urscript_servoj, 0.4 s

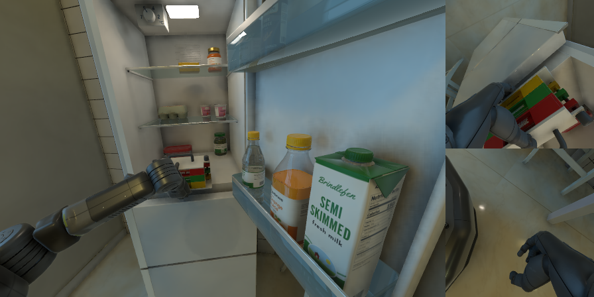R joints 24 36 -108 49 -31 -16 134, 142 -346 269, -42 0 -91, 91 0 -42, 20, tips 15 23 124, 15 71 125, 6 43 74, -10 40 66, -22 39 59. L joints 94 58 -69 104 43 -84 -118, 637 388 1029, 93 37 -1, 2 -2 100, 96, tips 16 5 125, 20 -110 121, 4 -106 125, -13 -106 121, -28 -103 103. Torso joints 186. Base. Head 19 9. Camera 167 31 1314, 90 32 -30, 32 -95 -5
servoj([0.4119, 0.6337, -1.8800, 0.8625, -0.5385, -0.2821, 2.3407]) # right
rq_move(203) # right
set_thumb([0.015, 0.023, 0.124]) # right
set_index([0.015, 0.071, 0.125]) # right
set_middle([0.006, 0.043, 0.074]) # right
set_ring([-0.010, 0.040, 0.066]) # right
set_little([-0.022, 0.039, 0.059]) # right
servoj([1.6435, 1.0130, -1.2085, 1.8103, 0.7567, -1.4644, -2.0652]) # left
rq_move(0) # left
set_thumb([0.016, 0.005, 0.125]) # left
set_index([0.020, -0.110, 0.121]) # left
set_middle([0.004, -0.106, 0.125]) # left
set_ring([-0.013, -0.106, 0.121]) # left
set_little([-0.028, -0.103, 0.103]) # left
set_torso([0.186])
set_base([0.000, 0.000, 0.0000])
set_head([0.3305, 0.1509])

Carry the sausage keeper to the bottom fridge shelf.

servoj([0.4116, 0.6322, -1.8797, 0.8597, -0.5386, -0.2800, 2.3412]) # right
set_thumb([0.015, 0.022, 0.124]) # right
set_little([-0.021, 0.039, 0.059]) # right
servoj([1.6505, 1.0002, -1.2012, 1.7818, 0.7882, -1.4721, -2.0830]) # left
rq_move(35) # left
set_thumb([0.015, -0.024, 0.127]) # left
set_index([0.020, -0.089, 0.127]) # left
set_middle([0.004, -0.087, 0.125]) # left
set_ring([-0.013, -0.099, 0.123]) # left
set_little([-0.028, -0.099, 0.106]) # left
